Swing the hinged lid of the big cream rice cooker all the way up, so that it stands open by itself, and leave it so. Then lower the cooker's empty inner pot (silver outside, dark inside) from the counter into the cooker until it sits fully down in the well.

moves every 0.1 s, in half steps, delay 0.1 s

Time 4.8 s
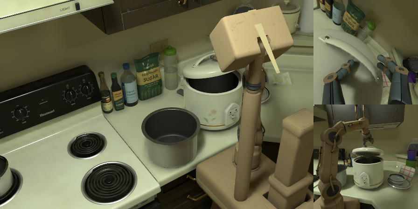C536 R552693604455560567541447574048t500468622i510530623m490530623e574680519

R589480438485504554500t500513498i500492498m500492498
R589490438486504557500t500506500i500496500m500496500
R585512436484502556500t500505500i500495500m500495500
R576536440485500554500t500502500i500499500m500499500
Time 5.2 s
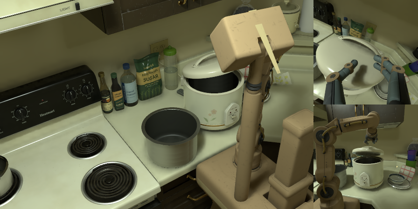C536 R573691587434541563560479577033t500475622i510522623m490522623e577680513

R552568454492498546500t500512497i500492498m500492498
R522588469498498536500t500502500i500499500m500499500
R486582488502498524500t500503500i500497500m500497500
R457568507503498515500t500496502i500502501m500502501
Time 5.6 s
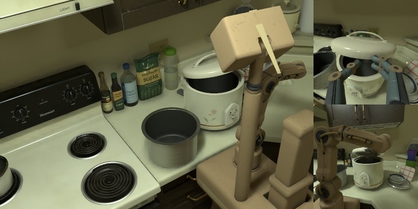C536 R580704580425523562563498578023t500481621i510519622m490519622e580680514

R432552521502498508500
R420538528501500505500
R419524532502500504500t500499500
R428508533502500504500
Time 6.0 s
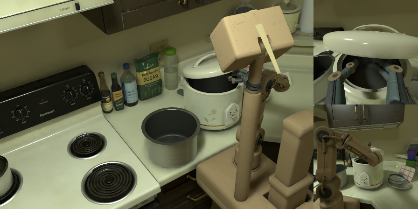C536 R562715585423515562562500578027t500478622i510520623m490520623e577680514

R450476531502502504500i500501500m500501500
R469446533502504504500
R476432534502504504500i500503501
R476430537503504502500
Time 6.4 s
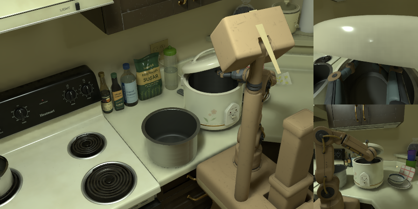C536 R554708591423512563564501577027t500478622i510518622m490521623e575680512

R474432541505506503500i500504502
R474436545504506505500i500504502
R472440549504504505500i500504501
R470446552504504505500i500504501
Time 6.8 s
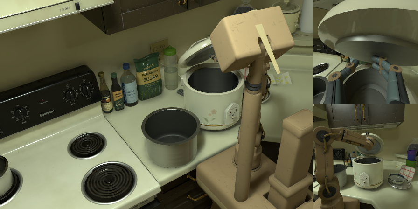C536 R548693600425509566566500575028t500478622i510519623m490521623e574680512

R467452557504506505500i500504501
R465456561504506505500i500505501
R464462562504506505500
R463470564504506505500
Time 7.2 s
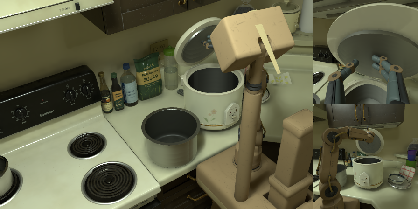C536 R540681614428505569569500572028t500478622i510520623m490521623e575681522

R463476564505506503500
R464482562505506503500
R467490557
R472494549502504504500
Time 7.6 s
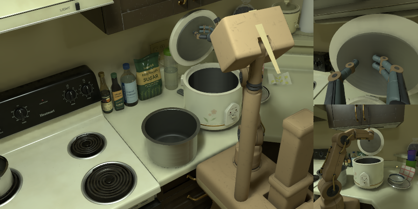C536 R533677625430502571571500570029t500478622i510521623m490521623e573684531

R481498537i500503501
R488500525i500502501
R495500513i500499500
hold
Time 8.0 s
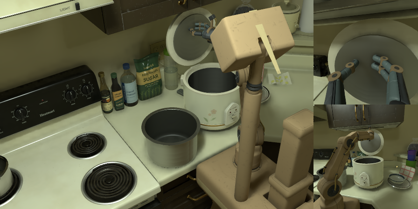C536 R529676631431500573573500569028t500478622i510521623m490518622e572688539

Rm500503502
Rm500504502
R498502503m500505502
R505502487505494496500m500506502
R516502463509488489500m500506502
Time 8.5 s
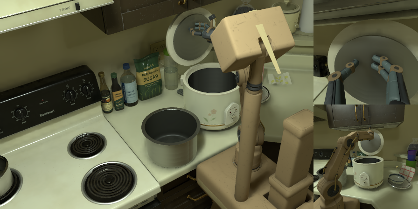C536 R530676631431500572572499569028t500478622i510521623m490519622e571688539

R533502431515480481500i500499500m500503501
R544500403519472474500m500499500
R547500391521466471500m500498499
R542506390522464469500
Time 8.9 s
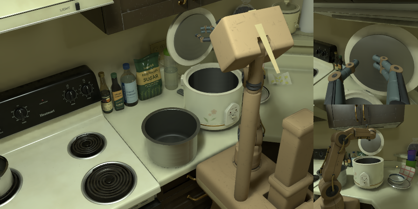C536 R537676614420503560559480578029t500478622i510521623m490523624e575683529

R527516405526462467500
R509526420528458463500
R494534434527456460500
R486538444527454460500
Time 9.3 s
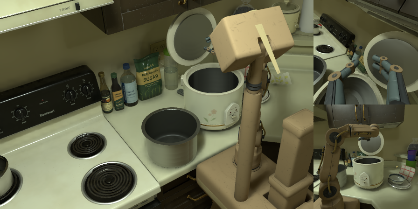C536 R541681593409516538526451583029t500478622i510521623m490521623e577681521

R482540446530454460500
R481542445530454460500
R479542444530454460500
R481540445530454460500
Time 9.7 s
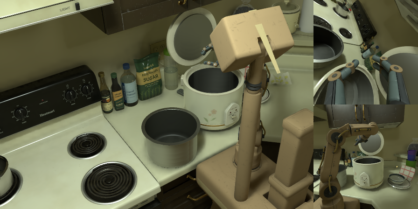C536 R536690580408538513482432571029t500478622i510521623m490521623e577681522

R482540443530454460500
R480540442530454460500
R479542444530456460500
R479546444529458461500
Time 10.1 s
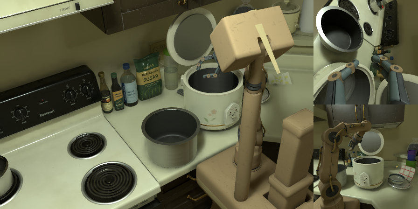C536 R532699567423563497441430541029t500478622i510521623m490521623e574680519

R482558448524462466500
R484570452521466471500
R486584455519470474500
R486592460516476477500
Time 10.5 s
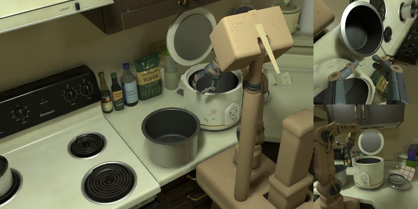C536 R528714555442581492418443509029t500478622i510521623m490521623e573680511

R487592463514480480500
R489584466512482484500
R493562475510486487500
R496538486505490491500
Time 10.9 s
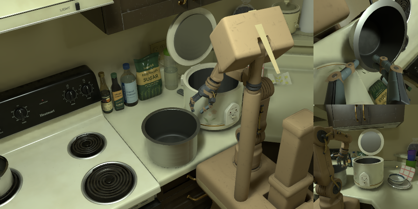C536 R525735546456590494411456489029t500478622i510521623m490521623e576680504

R498518496
hold
R502500504500500500500
hold
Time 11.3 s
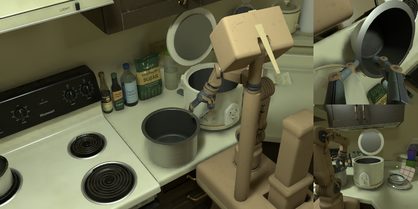C536 R525737545458591494410458487029t500478622i510521623m490521623e577680504

R503502502
R508516502501500498500
R511532504500500496500
R507542504500500496500
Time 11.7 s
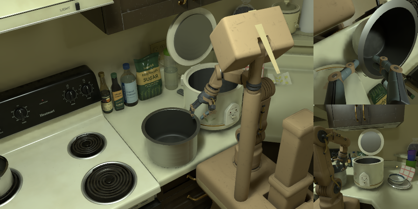C536 R526741545460591494410459487029t500478622i510521623m490521623e576680504

R501548503500500496500t500503500i500496500m500497500
R496546502t500505500i500494500m500495500
R496542502t500505500
R496536502t500505500i500494500m500495500
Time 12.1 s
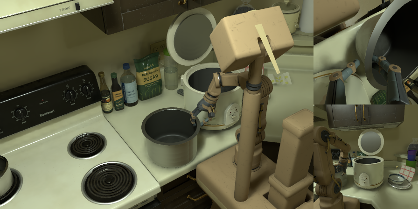C536 R526750545461592494409461487022t500481622i510517623m490518623e575680506

R496530502t500505500i500494500m500495500
R497524501t500505500i500494500m500495500
R499520502t500505500i500494500m500495500
R499514502t500505500i500494500m500495500
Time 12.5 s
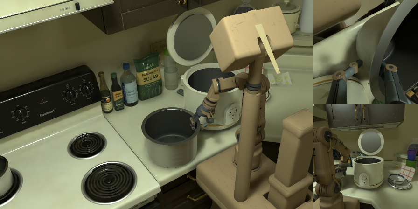C536 R525757545461592494409461487009t500488622i510510624m490512623e573680510

R501510503t500505500i500499499m500495500
Rt500505500i500500499m500495500
Rt500505500m500500499
Rt500502499i500497499m500497499
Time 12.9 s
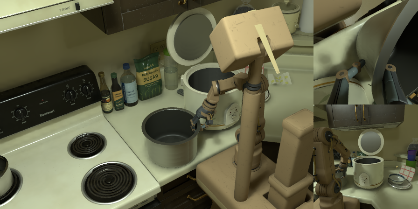C536 R525758545461592494409461487003t500493622i510510623m490510624e573680510

R501500503t500509495i500489496m500490496
Rt500517489i500483492m500483492
Rt500520487i500482491m500481490
Rm500482491
hold
R502498504i500483491
hold
R502498504
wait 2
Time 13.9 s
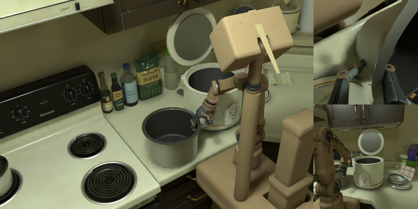C536 R525758545462592494409461487000t500495621i510507623m490508623e573680511

R502488501500500504500
R503472502499500509500
R505450503498502511500
R504424500497504512500
R505398499497508512500
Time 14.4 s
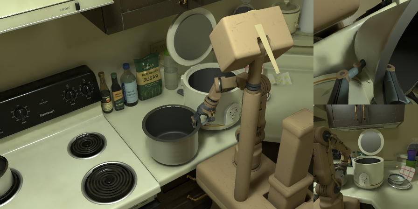C536 R525752546458590494411457487000t500494621i510506622m490507623e575680507

R506382497498512508500
R505376496499512506500
R505374496500512504500
R506376497498514503500
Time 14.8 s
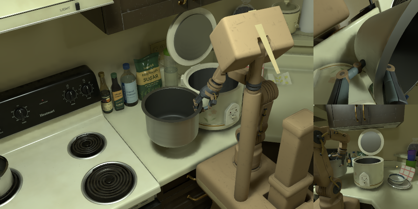C536 R527727544453588498412453494000t500494621i510506622m490507623e579681500

R508380498498518503500
R519396504498526503500
R530418512500534504500
R544442528500544504500
